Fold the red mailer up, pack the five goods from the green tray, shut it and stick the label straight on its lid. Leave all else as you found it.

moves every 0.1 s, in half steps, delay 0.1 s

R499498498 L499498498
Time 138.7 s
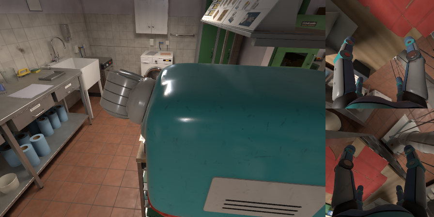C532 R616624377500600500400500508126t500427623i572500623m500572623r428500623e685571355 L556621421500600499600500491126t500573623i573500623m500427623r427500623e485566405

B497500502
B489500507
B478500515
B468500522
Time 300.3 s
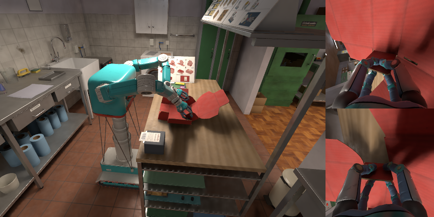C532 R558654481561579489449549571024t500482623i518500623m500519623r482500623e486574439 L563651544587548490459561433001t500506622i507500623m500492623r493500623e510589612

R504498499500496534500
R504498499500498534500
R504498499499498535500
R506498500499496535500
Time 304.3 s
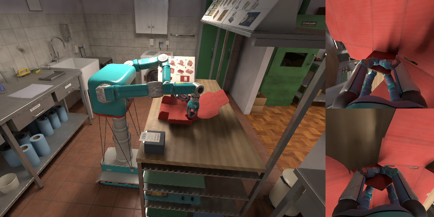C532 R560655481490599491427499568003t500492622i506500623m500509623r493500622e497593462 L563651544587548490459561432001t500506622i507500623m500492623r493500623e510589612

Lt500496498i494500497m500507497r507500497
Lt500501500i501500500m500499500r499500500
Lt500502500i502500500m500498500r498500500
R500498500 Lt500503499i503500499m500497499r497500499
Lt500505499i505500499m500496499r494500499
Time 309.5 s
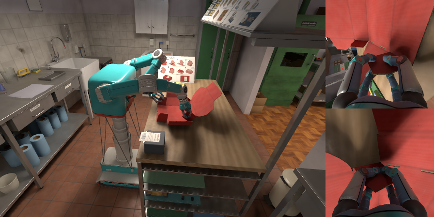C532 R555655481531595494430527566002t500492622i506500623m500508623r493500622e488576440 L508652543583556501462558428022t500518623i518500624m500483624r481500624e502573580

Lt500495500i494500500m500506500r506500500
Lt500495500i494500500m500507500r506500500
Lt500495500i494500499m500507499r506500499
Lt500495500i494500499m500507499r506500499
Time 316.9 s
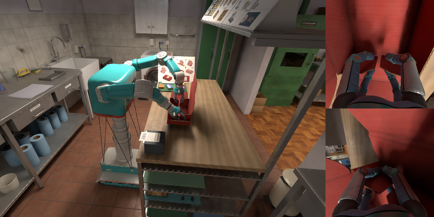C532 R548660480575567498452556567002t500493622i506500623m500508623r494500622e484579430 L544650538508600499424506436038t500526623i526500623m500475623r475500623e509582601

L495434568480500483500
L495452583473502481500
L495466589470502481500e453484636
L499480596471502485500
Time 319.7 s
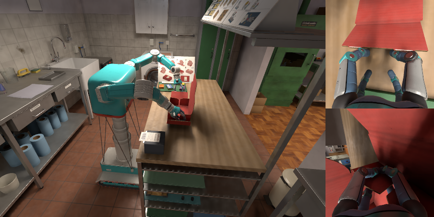C532 R548660480574567498452556567002t500493622i506500623m500508623r494500622e484579430 L550656587519588458422488439061t500537623i537500623m500463623r462500623e489588658

L497468460486502499500
L495456451483504502500i501500500
L496450443484502503500
L495454436487502503500
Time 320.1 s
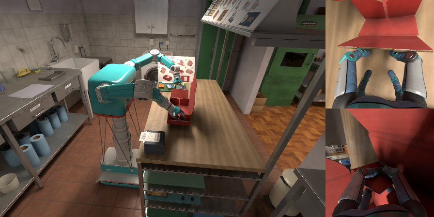C532 R548660480575567498452556567002t500493622i506500623m500508623r494500622e484579430 L549649579519583448421482442061t500537623i537500623m500463623r462500623e490588657

L494466426494504511500e531490460
L495478417500506518500e546488437
L497490423507506520500
L496500437516504518500t500501501
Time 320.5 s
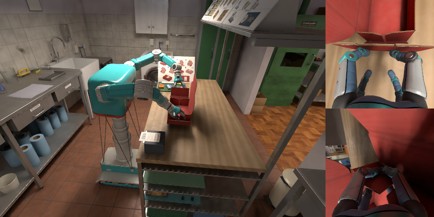C532 R548660480575567498452556567002t500493622i506500623m500508623r494500622e484579430 L547642563511582444421472445061t500537623i538500623m500463623r462500623e496586648

L497502447523504517500
L498502454524504516500t500502501
L500504463509502511500
L502508472493500504500
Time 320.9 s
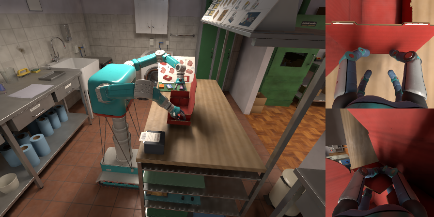C532 R548660480575567498452556567002t500493622i506500623m500508623r494500622e484579430 L546642551497590456423470443061t500537623i538500623m500463623r462500623e504584631

L506516476483500502500
L508522472482500500500t500502500
L509526477
L508530482
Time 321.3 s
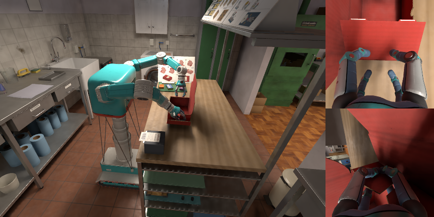C532 R548660480575567498452556567002t500493622i506500623m500508623r494500622e484579430 L547645545495585448424463447062t500538623i536500623m500463623r462500623e506589630

L508534491504500502500t500499500i505500502
L509534498508500501500t500499500
L508524501513500500500i502500501
L507512502516498500500
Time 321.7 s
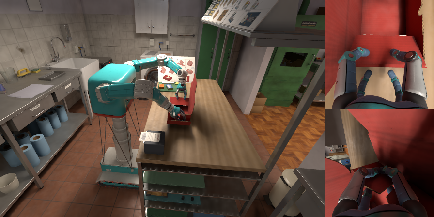C532 R548660480574567498452556567002t500493622i506500623m500508623r494500622e484579430 L548651542495586449424464447062t500538623i540500623m500463623r462500623e508592627

L505506503517498498500
L504506505517500498500t500498500i498500500
L505506503517500498500i497500500
L507506505517500498500
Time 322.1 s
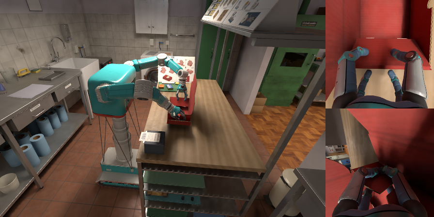C532 R548660480574567498452556567002t500493622i506500623m500508623r494500622e484579430 L549652542496591458423470443063t500539623i541500624m500463623r462500623e509590622

L505508503520498499500i496500500e502484469
L507508502520498499500t500497500e501480465
L507506502520500499500t500497499e503486463
L505506503520500499500i497500500
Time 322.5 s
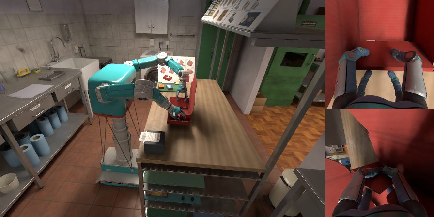C532 R548660480574567498452556567002t500493622i506500623m500508623r494500622e484579430 L550653542497595470423479440062t500538623i539500623m500463623r462500623e509586615

L505508503520498499500
L505506503520498499500
L506508500521500497500i497500500
L504512499521500497500t500499500i497500499
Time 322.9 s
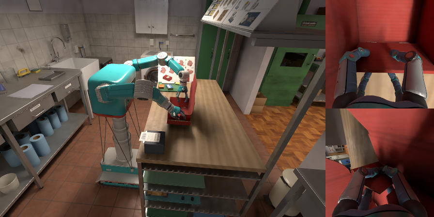C532 R548660480574567498452556567002t500493622i506500623m500508623r494500622e484579430 L550653542498599484423488437061t500537623i538500623m500463623r462500623e509584608

L503512497521500497500
L505514496521500497500
L505514496520498499500t500500501i499500500
L503510495520498499500t500501501
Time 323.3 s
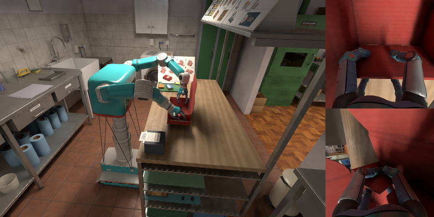C532 R548660480574567498452556567002t500493622i506500623m500508623r494500622e484579430 L551656541500600501423501437060t500536623i536500623m500463623r462500623e509585596

hold
L500502500504500499500t500501500
Li500500501
L501500502
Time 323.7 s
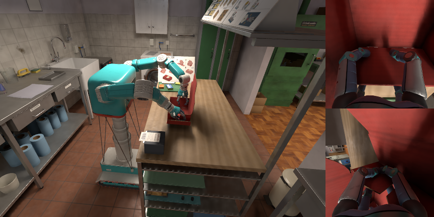C532 R548660480574567498452556567002t500493622i506500623m500508623r494500622e484579430 L551658541501600508423506437061t500537623i537500623m500463623r462500623e509585593

Lt500495500m500504500r504500500
L501500502498500501500m500505500r505500500
L501502502496500501500t500495500m500505500
L501502502496500501500t500501500m500505500r505500500
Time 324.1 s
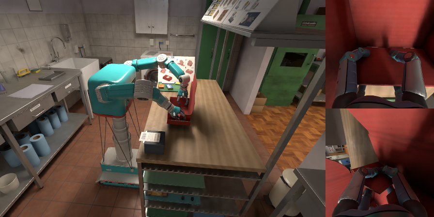C532 R548660480574567498452556567002t500493622i506500623m500508623r494500622e484579430 L551658541501600508423506437057t500535624i537500624m500465623r465500623e509585593

L501500502496500501500m500505500r505500500
L501500502494500500500m500505500r505500500
L501502502m500505500r505500500
L501502502496500501500m500505500r505500500
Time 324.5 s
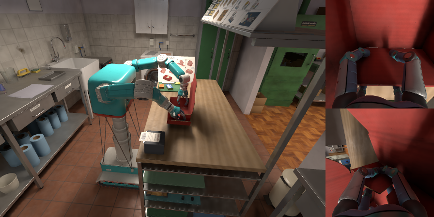C532 R548660480574567498451556567002t500493622i506500623m500508623r494500622e484579430 L551658541501600504423503437052t500536624i537500624m500471623r470500623e509586596

L500502500496500501500m500505500r505500500
L498502501496500501500m500506500r505500500
L501502502496500501500m500506500r505500500
L501502502496500501500m500506500r505500500
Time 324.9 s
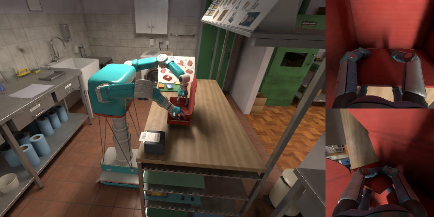C532 R548660480574567498452556567002t500493622i506500623m500508623r494500622e484579430 L551659541500600501423501437047t500536624i537500624m500476623r475500623e510586597

L500502503496500501500m500506500r505500500
L500502503496500501500m500506500r505500500
L501502502497500500500m500506500r505500500
L500502500497500500500m500506500r505500500
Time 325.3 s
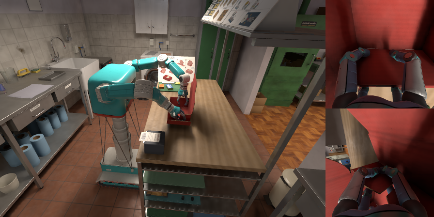C532 R548660480574567498451556567002t500493622i506500623m500508623r494500622e484579430 L551659542500600497423498437040t500536624i537500624m500483624r481500623e510587600

L501500502496500501500m500502500r505500500
L501498502494500500500m500501499r506500500
L500498500494500500500t500493498i490500498m500510495r508500496
L500498500496500501500t500481494i474500491m500524485r521500487
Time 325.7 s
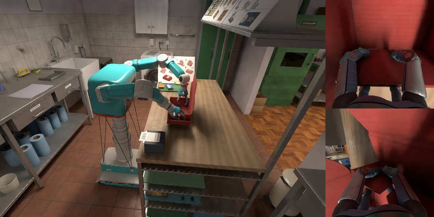C532 R548660480574567498451556567002t500493622i506500623m500508623r494500622e484579430 L551659542500600494423496437038t500537624i537500624m500485624r485500624e510587602

L501498502496500501500t500473489i462500482m500534474r531500475
L499498498496500501500t500477489i467500482m500532473r530500474
L498496494496500501500t500484493i475500487m500531475r528500478
L498494494493500501500t500486494i477500488r528500477
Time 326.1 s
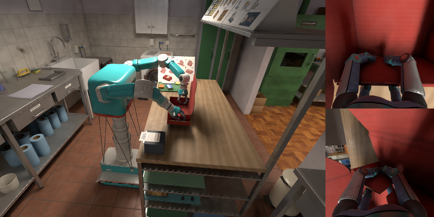C532 R548660480574567498451556567002t500493622i506500623m500508623r494500622e484579429 L552660543499600491423494437012t500520618i520500619m500494620r494500619e510587604

Lt500487494
L498496494493500501500m500531472r529500475
L498496494493500501500t500486493r529500474
L498494494m500532471
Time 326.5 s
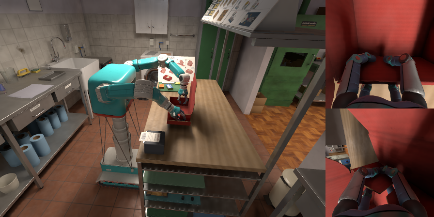C532 R548660480574567498451556567002t500493622i506500623m500508623r494500622e484579429 L552660543499599488423492437012t500520620i520500620m500494621r494500620e510587605

hold
hold
R499506498t500512493i480500487m500480487r518500488 L498498494t500487493m500532470r529500473
R499496498t500501500i499500500m500499500r501500500 L499500493
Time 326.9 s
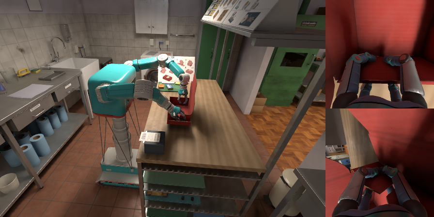C532 R548660480574567498451556567002t500493622i506500623m500508623r494500622e484579429 L552659543499599487423491437012t500520620i520500620m500494621r494500620e510587606

R500494500t500499500i501500500m500501500r499500500 L499500493i477500488m500532469r530500472
R498488501500500497500t500498500i503500500m500502500r498500500 L499500496
R487458503502506509500t500497499i503500499m500503499r497500499
R477426504506514519500t500492499i510500499m500508499r491500499
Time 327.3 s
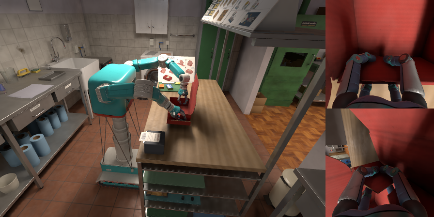C532 R547658480574568498451555568008t500490623i509500623m500511624r491500623e483579429 L552660543499599487423490437012t500520620i520500620m500495621r494500620e510588606

R471412504508516525500t500485500i517500499m500515499r485500499 L497500500t500488494m500530473r530500470
R473416502508516525500t500488501m500512500r486500500 Lt500487493i476500485r528500476
R484448503505510515500t500494501i508500501m500507501r492500501
R494482502 Li476500486
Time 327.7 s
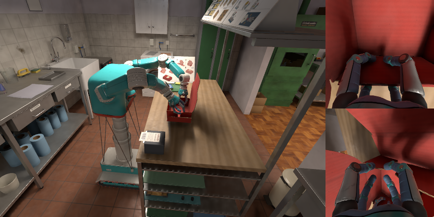C532 R542641481561579494451543576033t500476623i523500622m500523623r478500622e476565430 L552660542499599486423490437011t500519620i520500620m500495621r494500620e510588606

Re500494506
Ri499500500 Li477500487m500532471
hold
Li476500486m500530473
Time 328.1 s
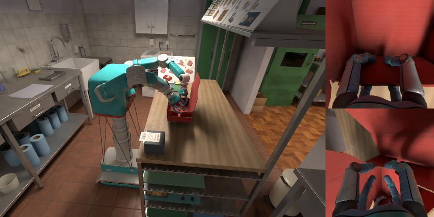C532 R542640481560579494451543576034t500477623i524500623m500524624r476500623e475563431 L552660542499599486423490437011t500519620i520500620m500495621r494500620e510588606

Lt500488494i477500487m500532470
R497498500
hold
R497498500501500502500
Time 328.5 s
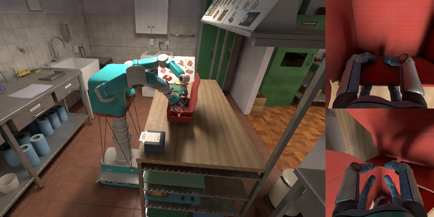C532 R542640481560579494451543576033t500477623i524500623m500524624r476500623e475563431 L552660542499599486423490437011t500519620i520500620m500495621r494500620e510588606

Lm500532469
R500498500500500500500
Lm500533468
R487488519t500505500i495500500m500494499r505500500
